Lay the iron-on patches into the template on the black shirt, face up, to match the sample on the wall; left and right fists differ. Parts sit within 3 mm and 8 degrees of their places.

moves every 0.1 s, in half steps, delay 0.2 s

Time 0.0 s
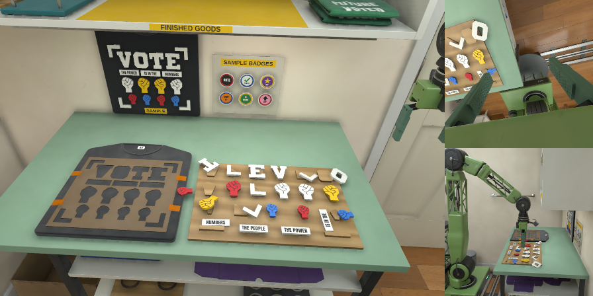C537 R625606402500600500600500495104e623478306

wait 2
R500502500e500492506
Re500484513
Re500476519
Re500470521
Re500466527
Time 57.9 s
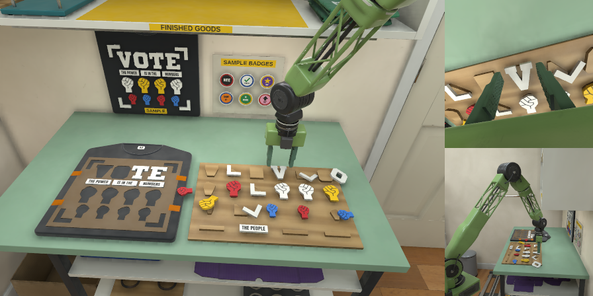C537 R548654431500600500600500495059e588496377

R500514500
R500516500
R500514500
R500512500
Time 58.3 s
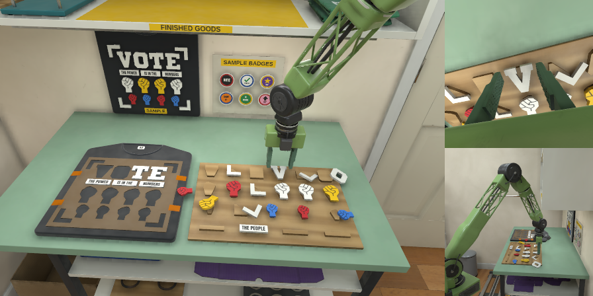C537 R548656431500600500600500495059e587498379

R500508500
hold
hold
R500500500500500500490
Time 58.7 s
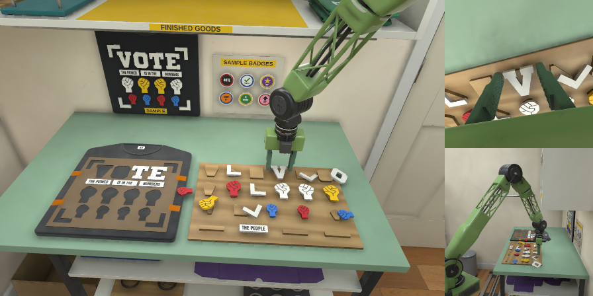C537 R548658431500600500600500495059e586499380

hold
hold
hold
R498494499
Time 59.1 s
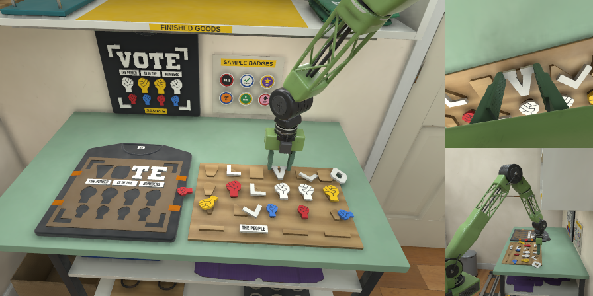C537 R548658431500600500600500495049e586499380

R498484499
R496476499
R492474500
R492480500
R496492501
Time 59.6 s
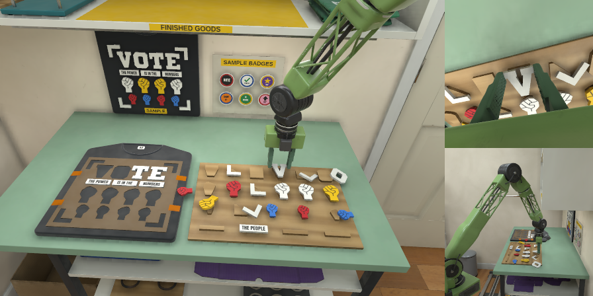C537 R547655430500600500600500495049e587496377

hold
hold
hold
R489494501
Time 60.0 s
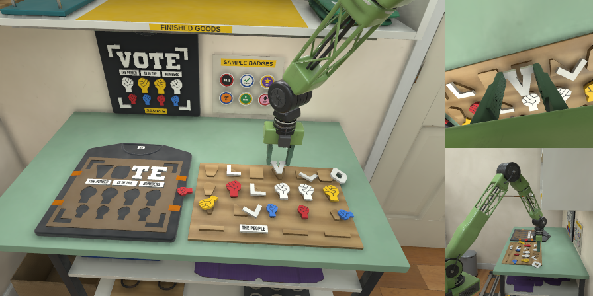C537 R546653431500600500600500495049e587496376

R473490500
R452486500
R431486499
R408488499
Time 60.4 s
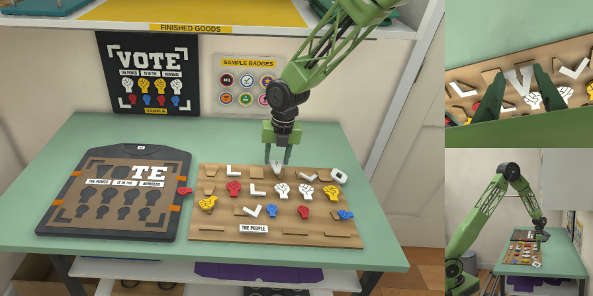C537 R544652430500600500600500495049e586496376

R391490500
R385494500
R385496500
R385500500
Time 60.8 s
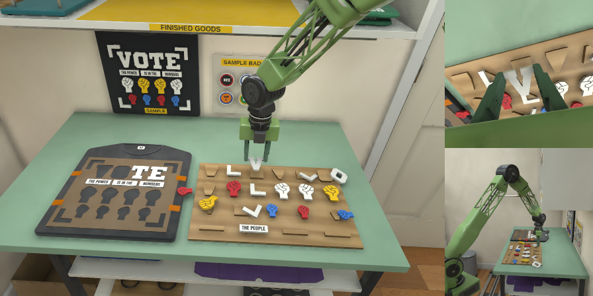C537 R522649430500600500600500495049e574501373

R385500500
R385500500
R385500500
R385500500
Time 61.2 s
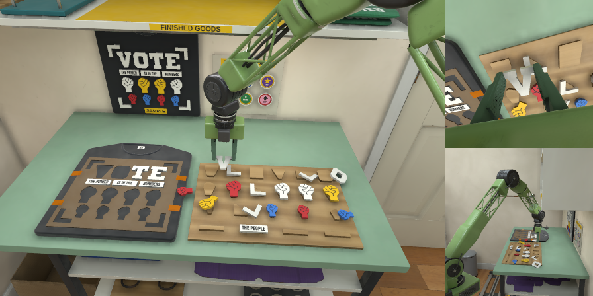C537 R497648430501600500600499495049e560510372

R385502500
R385502500
R385502500
R385500500
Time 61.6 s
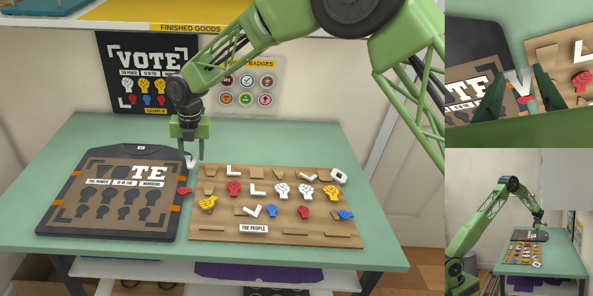C537 R473648430501600500600499495049e546522372

R385500500
R385502500
R385502500
R384506502
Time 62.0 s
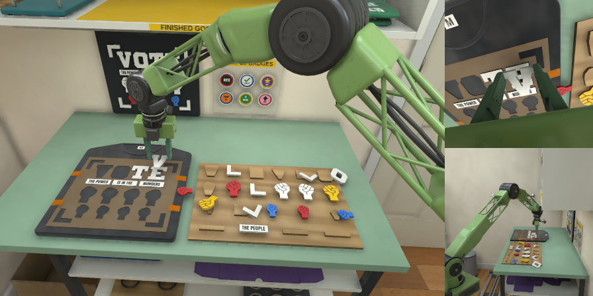C537 R448648430501600500600499495049e532537372

R387510500
R399520500
R414524500
R433524500
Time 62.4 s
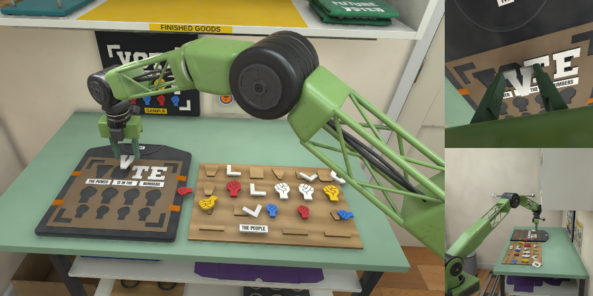C537 R424650430501600500600499495049e517560372

R453524502
R472518502
R483512501
hold
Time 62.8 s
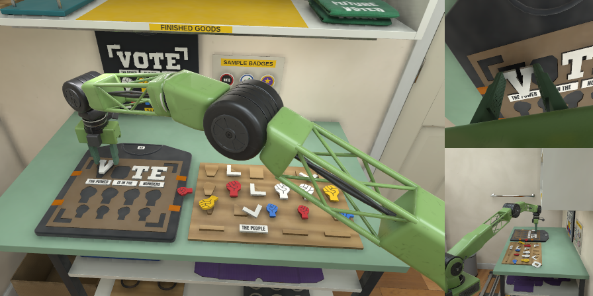C537 R412654430500600500600500495049e511576373

R498500499
hold
R500502500
hold
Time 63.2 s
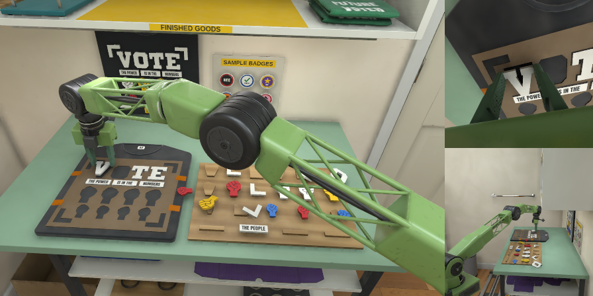C537 R409655430500600500600500495049e509580373

hold
R500506500
R500510500
R500512500
R500510500
R500508500
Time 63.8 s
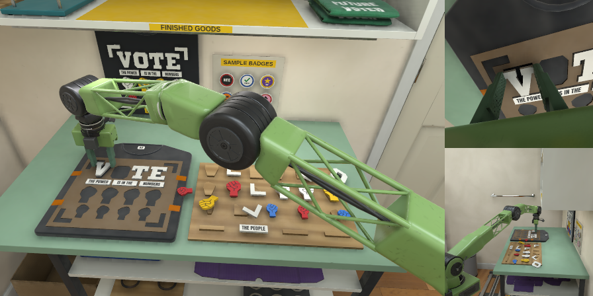C537 R409657430500600500600500495049e509581373

hold
R500502500
hold
hold
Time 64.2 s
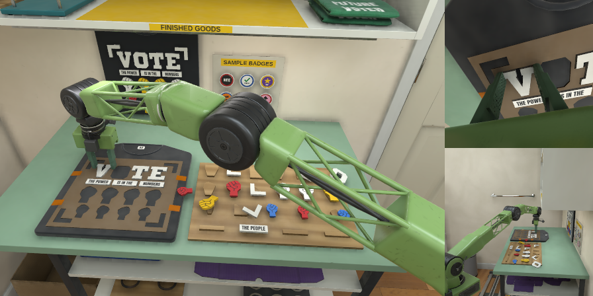C537 R409658430500600500600500495049e509581373

R500500500500500500504
hold
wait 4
R500488500
R500476500
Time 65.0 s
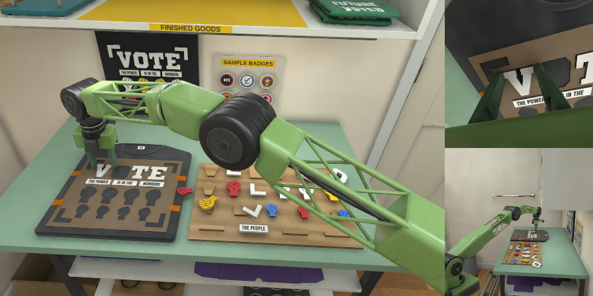C537 R409658430500600500600500495053e509581373

R511468499
R524468497500498500500
R546468493
R566474489
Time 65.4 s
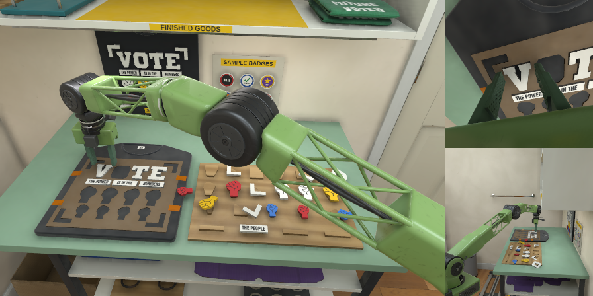C537 R411654430500600500600500495053e510578373

R586482487
R599488485
R608494483
R610496484
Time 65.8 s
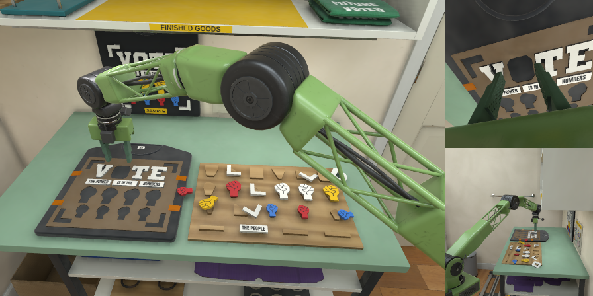C537 R429649427500600500600500496053e523549370

R610498484
R612498485
R612498483501498498500
R610498482
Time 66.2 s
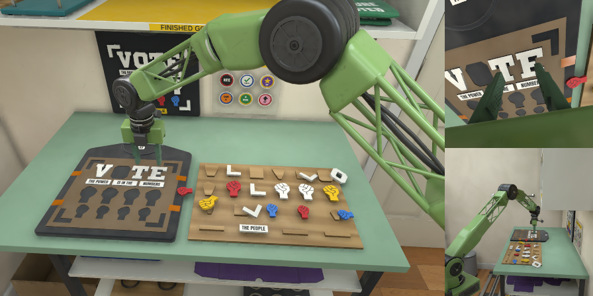C537 R450648424499600500600501496053e533533368

R610500484
R612500485498500499500
R610500482
R610498484
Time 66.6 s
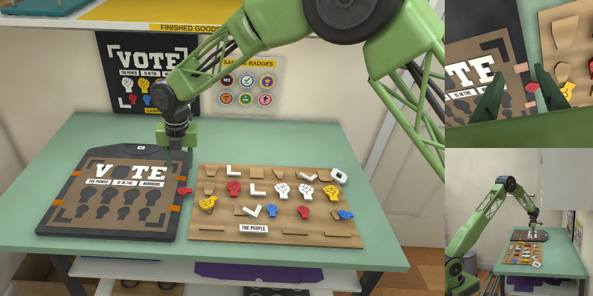C537 R477648420499600500600501497053e550514366

R610498484
R610498484501498498500
R610500484
R610500484
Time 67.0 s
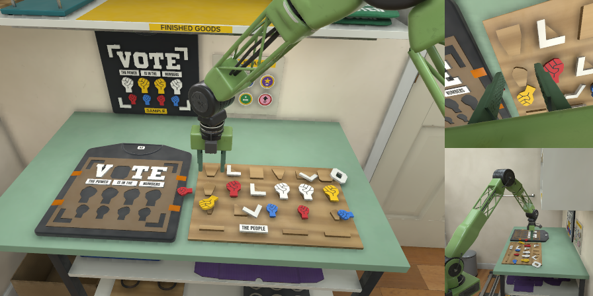C537 R500648416499600500600501497053e563503364

R610500484498500499500
R610498482
R610500482
R610500484
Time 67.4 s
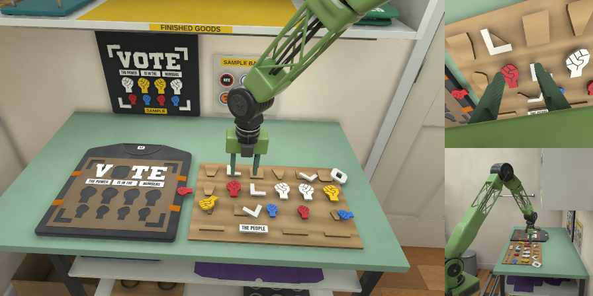C537 R524648413499600500600501498053e576494363

R610504484501498498500
R610506484
R599512485
R585518489
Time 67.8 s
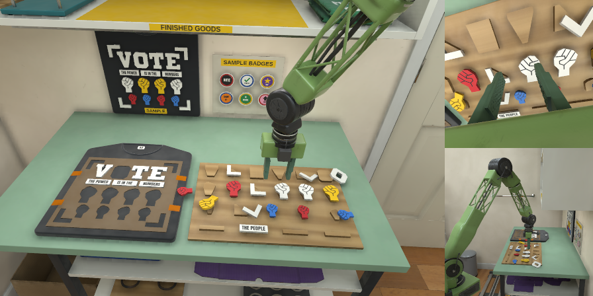C537 R548649409500600501600501499053e589488363

R564522491
R549520492
R529514494
R517510499
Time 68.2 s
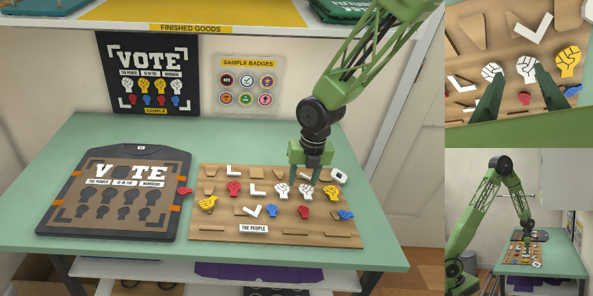C537 R561653407500600500600500499053e594486365

hold
R502502501
hold
hold
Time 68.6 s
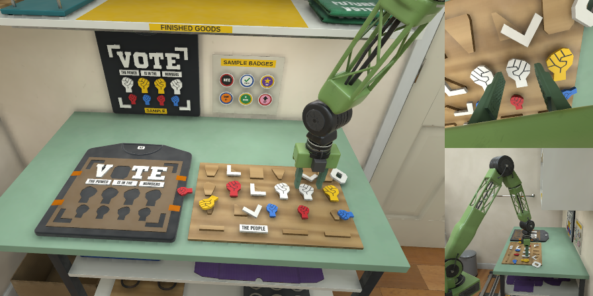C537 R565654407500600500600500499053e595487366

R500506500
R500514500
R500518500
R500514500500498500500
R500510500
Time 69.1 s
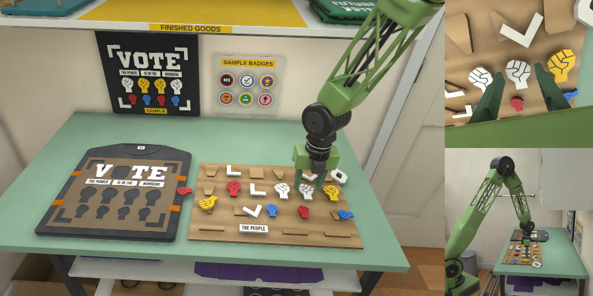C537 R565657407500600500600500499053e594488368

R499508502
hold
R500500500
R501500498500500500490
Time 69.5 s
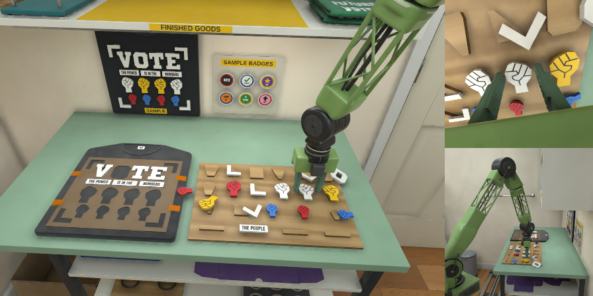C537 R565659407500600500600500499053e593489369

hold
R500500500
hold
R500498500
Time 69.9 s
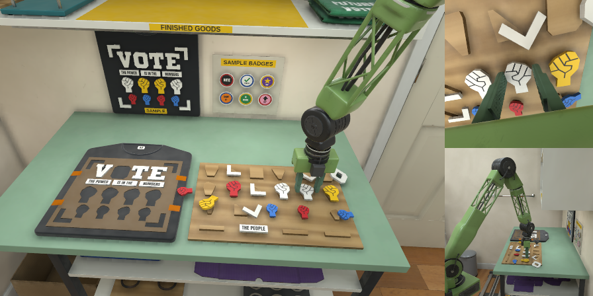C537 R565659407500600500600500499044e593489369

R500490500
R498480499
R494474500
R489476501
